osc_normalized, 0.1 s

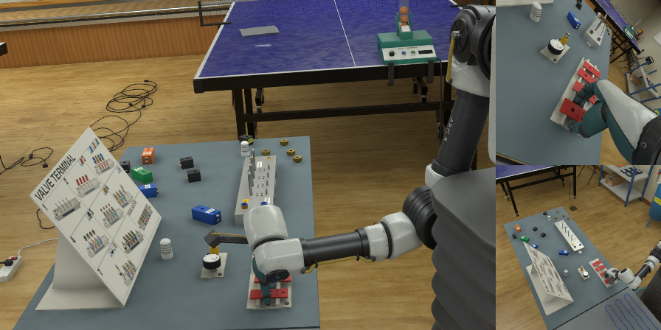R 382 -361 20, 0 0 -100, -26 -97 0, 40, tips 15 19 125, 23 75 125, 6 75 125, -10 40 66, -21 39 60. Base. Camera 609 892 795, -15 -92 -36, -98 20 -9

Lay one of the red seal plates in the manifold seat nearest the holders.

[0.000, 0.000, 0.000, 0.000, 0.000, 0.000, 0.25, 0.000, 0.041, 0.000, -0.004, -0.036, -0.005, 0.000, -0.038, 0.000, 0.000, 0.000, 0.000, 0.000, 0.000, 0.000, 0.000, 0.000, 0.000]
